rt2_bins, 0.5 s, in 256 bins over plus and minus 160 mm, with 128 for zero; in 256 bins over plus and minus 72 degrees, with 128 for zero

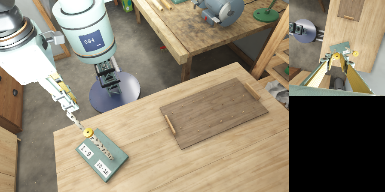R 703 -113 363, 2 1 -100, 100 8 2, 29. Camera 1100 46 805, -57 12 -81, 36 93 -12

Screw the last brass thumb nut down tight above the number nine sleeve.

0 122 114 121 128 128 129 255
